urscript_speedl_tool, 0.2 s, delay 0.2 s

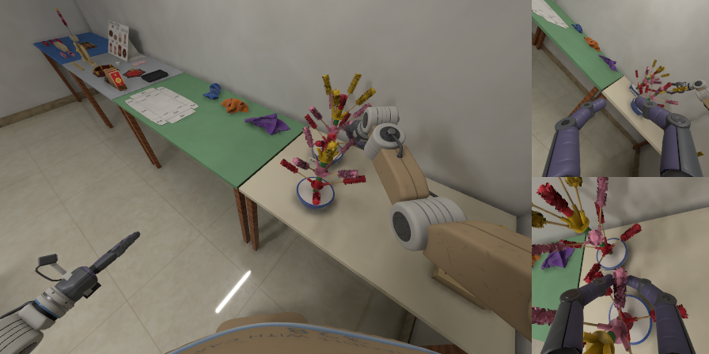R 327 469 597, 16 76 63, 72 35 -60, 14, tips 0 -16 145, 0 15 145. L -344 492 222, 44 16 88, 68 -71 -21, 41, tips 0 29 146, 0 -29 147. Base. Head -6 49. Camera 765, 0 75 66, 100 0 0

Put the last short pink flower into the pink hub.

speedl(in_tool([0.000, 0.000, 0.000, 0.00, 0.00, 0.00]), a=5) # right
rq_move(217) # right
set_thumb([0.000, -0.029, 0.004]) # right
set_index([0.000, 0.032, 0.004]) # right
speedl(in_tool([0.000, 0.000, 0.000, 0.00, 0.00, 0.00]), a=5) # left
rq_move(172) # left
set_thumb([0.000, 0.000, 0.000]) # left
set_index([0.000, 0.000, 0.000]) # left
set_base([0.000, 0.000, 0.00])
set_head([0.00, 0.00])
